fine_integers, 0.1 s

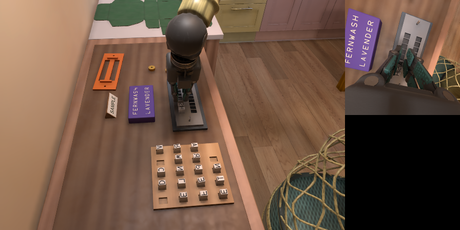R 702 12 65, 8 -33 -94, -97 -25 1, 15. Camera 630 606 555, 11 -71 -70, -99 -16 1
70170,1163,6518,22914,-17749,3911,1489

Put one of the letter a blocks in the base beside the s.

70090,1130,6095,22923,-17746,3924,1006
